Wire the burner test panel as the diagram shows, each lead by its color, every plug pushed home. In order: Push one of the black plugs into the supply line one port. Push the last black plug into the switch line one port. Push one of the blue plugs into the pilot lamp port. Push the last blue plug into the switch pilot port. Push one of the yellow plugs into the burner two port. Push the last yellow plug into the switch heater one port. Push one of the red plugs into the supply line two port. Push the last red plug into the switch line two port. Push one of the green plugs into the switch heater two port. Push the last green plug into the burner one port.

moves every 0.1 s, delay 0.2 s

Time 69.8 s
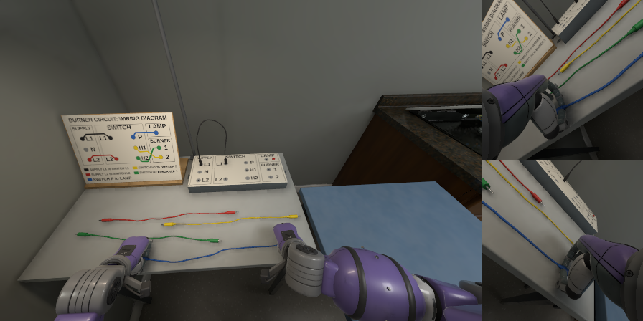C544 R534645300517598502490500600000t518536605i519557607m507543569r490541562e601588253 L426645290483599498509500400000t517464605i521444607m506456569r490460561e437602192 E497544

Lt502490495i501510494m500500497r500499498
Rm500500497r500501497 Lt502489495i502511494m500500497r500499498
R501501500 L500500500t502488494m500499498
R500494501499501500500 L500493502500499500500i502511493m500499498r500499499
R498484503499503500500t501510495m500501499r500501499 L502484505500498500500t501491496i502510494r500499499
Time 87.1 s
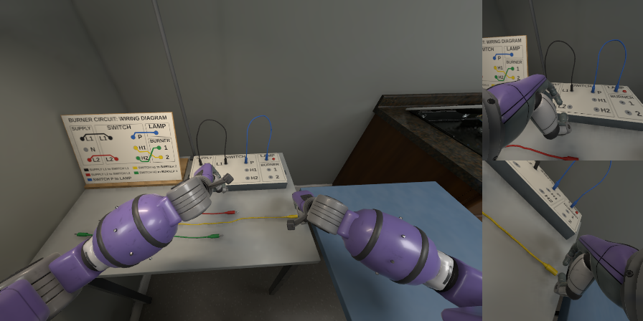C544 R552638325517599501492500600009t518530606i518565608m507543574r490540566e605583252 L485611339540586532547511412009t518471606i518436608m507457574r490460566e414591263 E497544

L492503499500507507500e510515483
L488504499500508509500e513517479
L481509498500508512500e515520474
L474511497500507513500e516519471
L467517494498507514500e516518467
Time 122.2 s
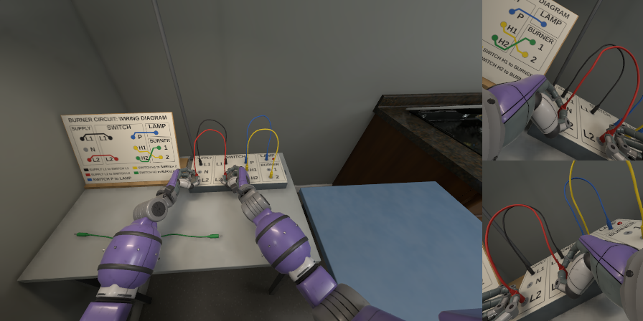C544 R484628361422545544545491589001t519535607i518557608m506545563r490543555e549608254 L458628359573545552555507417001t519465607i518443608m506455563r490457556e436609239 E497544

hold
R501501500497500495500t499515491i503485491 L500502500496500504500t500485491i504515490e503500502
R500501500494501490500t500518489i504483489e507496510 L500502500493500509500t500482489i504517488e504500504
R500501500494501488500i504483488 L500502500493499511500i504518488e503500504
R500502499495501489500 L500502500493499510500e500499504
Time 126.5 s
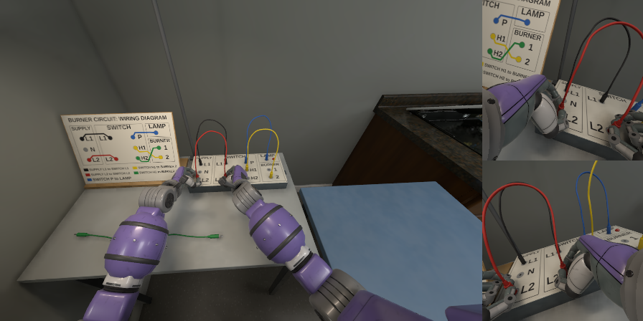C544 R483631360436567539544491589000t520537606i518558609m506545563r490543555e549606259 L459631359557570543555506416000t517464606i519443608m506455563r490457556e437608243 E497544

Rt500499500i500501500 Lt500501500i500499500
Rt500498500i500502500 Lt499502500i499498500
R500502500t500497500i500502499 L500502499t499502501i500498500
R500498500t500497501i500502499 L501498499t499503500i499497499
Rt498494502i499505500m500499504r500498504 Lt500505500i499494499m500501504r500502504
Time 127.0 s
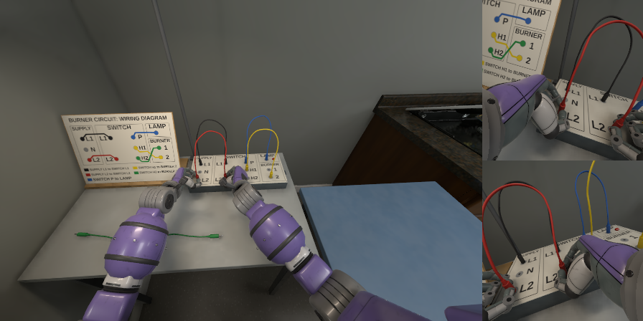C544 R484632360436566539544491589002t520535606i518560609m506545563r490543555e549606259 L459632359557570543555507417003t517466606i519441609m506455563r490457556e437608243 E497544

Rt498496501i499504500m500498507r500499505 L500499500t500504500i499495499m500502507r500501505
Rt498497500m500498507r500499505 Li499497500m500502508r500501505
Rt499499499m500500506r500499506 Lm500500506r500501505
R501499499i500499499m500501505r500499505 Li500501500m500499504r500501505
R505492496r500499504e510500500 L497496497m500499503r500501504
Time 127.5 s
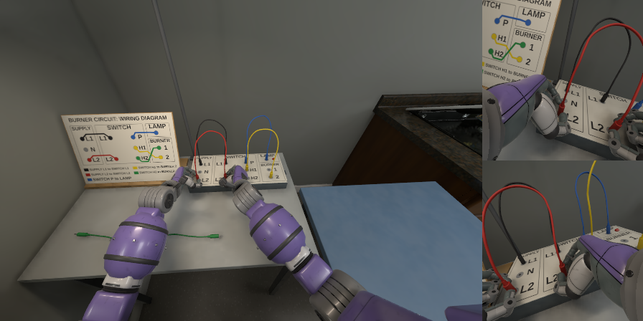C544 R484631360436566539544491589009t518530607i517565608m506543571r490541561e549606259 L459631359557570543555507417009t517471606i517435608m506457571r490459562e437608243 E497544

R511483493e521498502 L495491495
R515477489499500499500r500500501e527496504 L494488495
R516475486498500498500r500500501 L493488495
R512477481496498492500 L492487493
R508479475494497487500 L491485492500501501500
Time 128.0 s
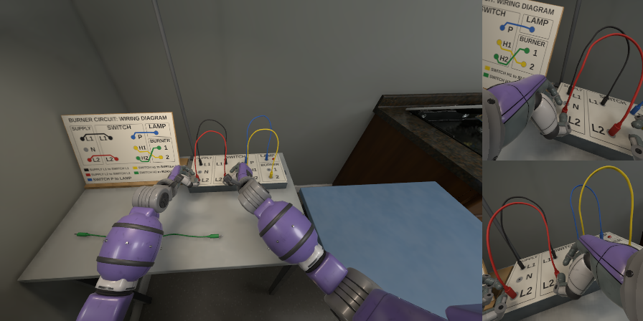C544 R490622356437568538545491589010t518529607i518564608m506544574r490540566e559605260 L456626357557570543555507417010t517471607i518436608m506457574r490460566e434608241 E497544

R505483472493496485500 L490487491500502502500
R505487472493496484500 L489488490499503504500
R505493472493496483500 L488489488498504506500
R504500472492497483500 L488490487499505506500
R505507472492497483500 L488491487499506507500
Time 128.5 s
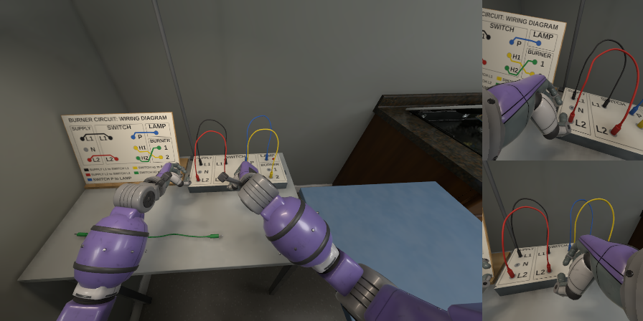C544 R494614341456586526536490593010t518529607i518564608m506544574r490540566e562604262 L450619351554574540551509414010t517471607i518436608m506457574r490460566e427606239 E497544

R505512472492496483500 L489493487498507508500
R505516472492496483500 L489493487498507507500
R505518473492497483500 L489494486498506507500
R505520472492497483500 L489493486498506508500
R506521471492496483500 L489493487498506508500
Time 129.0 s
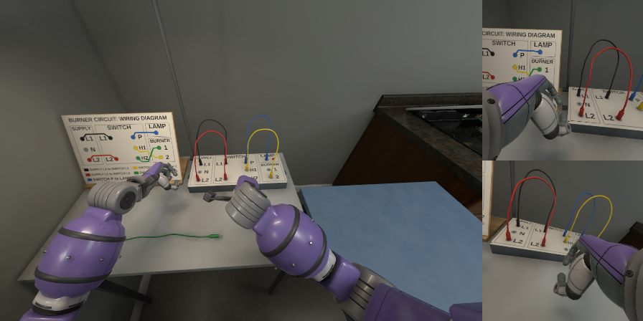C544 R498621325484598512528493596010t518529607i518564608m506544574r490540566e561604262 L444615344548582532539513409010t517471607i518436608m506457574r490460566e415602235 E497544

R506522471493496484500 L490494489499506506500
R506524471493497484500e498502496 L491495490499505506500
R506524473494498487500 L493495490499505506500
R506521478495498490500 L494496492499504504500
R503513488 L496498495499502502500
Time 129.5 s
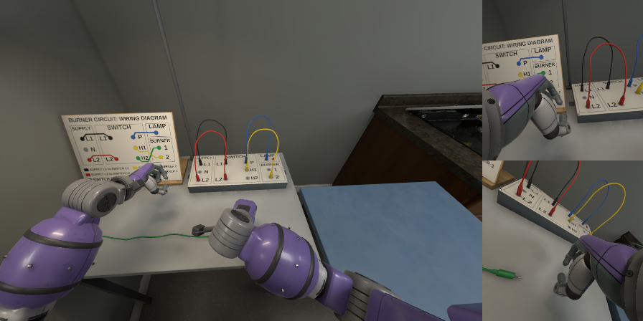C544 R502632310511599500522498598010t518529607i518564608m506544574r490540566e560605260 L439612338541587526529515405010t517471607i518436608m506457574r490460566e408597233 E497544

hold
R500501500
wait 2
L498500501500500501500
L492500503500501504500e500500502
L484500506501501507500e503502504
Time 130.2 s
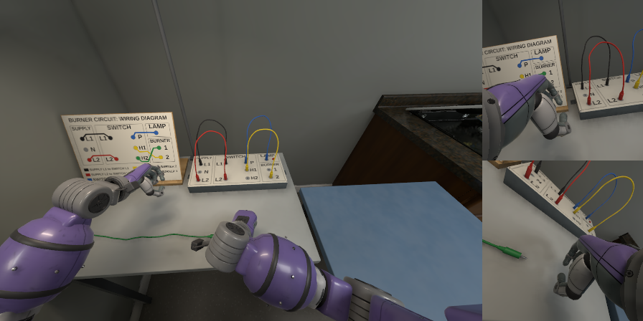C544 R504637306517599497520500598010t518529607i518564608m506544574r490540566e560606257 L437611336539589524526515405010t517471607i518436608m506457574r490460566e405595231 E497544

L477501508502502510500e507505505
L469502509501503513500e511507507
L463503508500503515500e513508509
L458506506499504517500e515509510
L456510503497505518500e517509511
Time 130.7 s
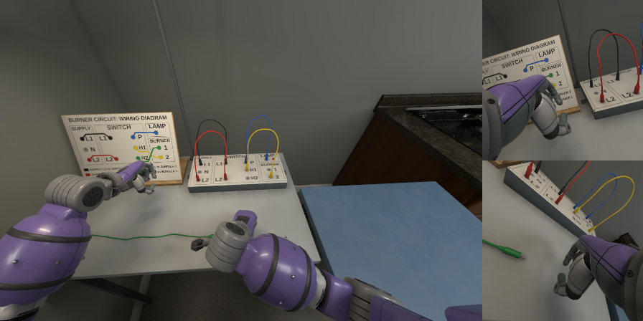C544 R504637306517599497520500598010t518529607i518564608m506544574r490540566e560606257 L427612339526593525520520404010t517471607i518436608m506457574r490460566e407597234 E497544

L456512500496507517500e518509513
L460516495494508516500e519508512
L463521491493509515500e520508513
L469522489493511513500e520507512
L475525487493512510500e519506512
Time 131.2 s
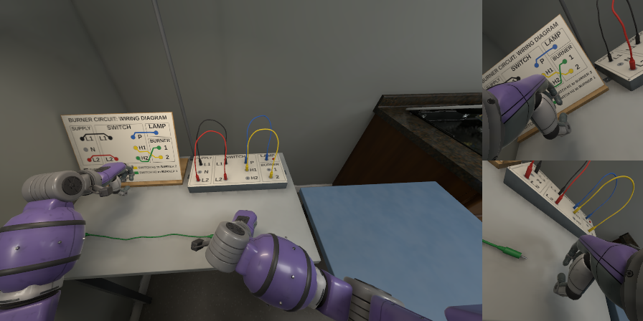C544 R504637306517599497520500598010t518529607i518564608m506544574r490540566e560606257 L403618339500598517503517402010t517471607i518436608m506457574r490460566e416601240 E497544

L482524488493512508500e517505511
L488524488494512506500e516504510
L494521489495511504500e514503508
L497517491496509503500e511502507
L499513494497507502500e508501505
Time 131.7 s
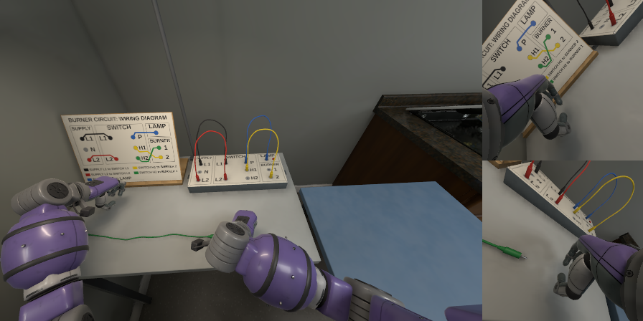C544 R504637306517599497520500598010t518529607i518564608m506544574r490540566e560606257 L390632332486599507478504403010t517471607i518436608m506457574r490460566e427604246 E497544

L500507497499504501500e505501503
hold
hold
L500500500
hold
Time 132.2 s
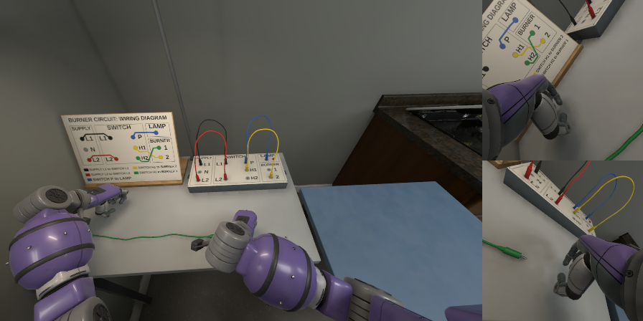C544 R504636306517599497520500598010t518529607i518564608m506544574r490540566e560606257 L390636329484599506469500405010t517471607i518436608m506457574r490460566e430605248 E497544

hold
B500499509
B502498525
B504498543
B506497555
B506497561
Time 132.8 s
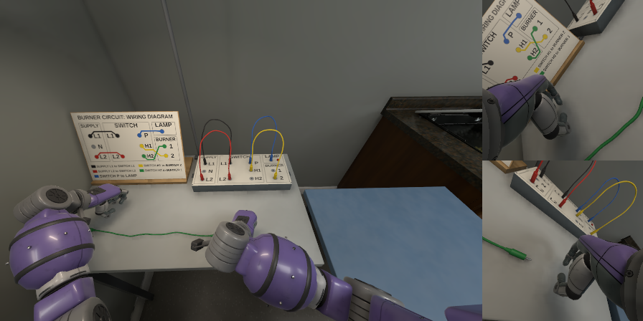C544 R504636306517599497520500598010t518529607i518564608m506544574r490540566e560606257 L389636329484598506469500405010t517471607i518436608m506457574r490460566e429605248 E497544

B506497559
B505498549
B503498536
B501499517
hold
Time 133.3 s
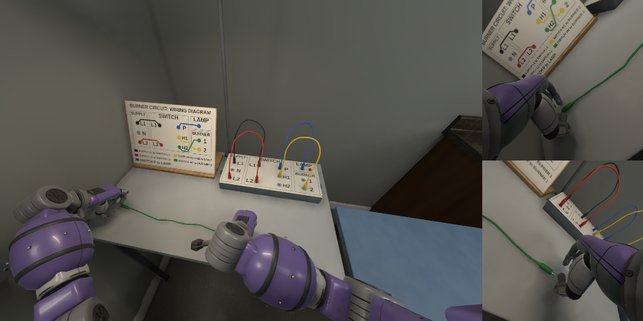C544 R504637306517599497520500598010t518529607i518564608m506544574r490540566e560606257 L390637329484599506469500405010t517471607i518436608m506457574r490460566e430605248 E497544

hold
hold
hold
hold
hold
hold
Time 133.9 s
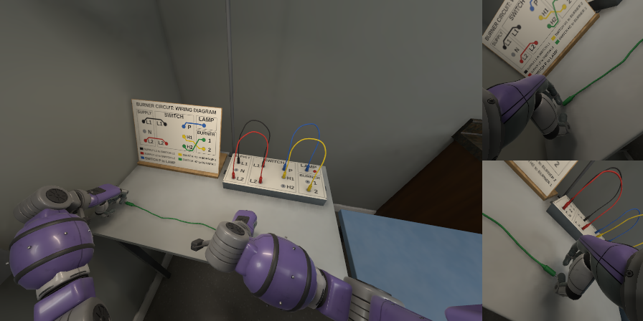C544 R504636306517599497520500598010t518529607i518564608m506544574r490540566e560606257 L390637329484599506469500405010t517471607i518436608m506457574r490460566e430605248 E497544

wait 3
R495504501 L506502509
R491509502 L511505517
R490511503 L512509519
R491511502 L511511516e501498506
R494511501500501500500 L506512508e497499499
R496511500 L501512502e495500495
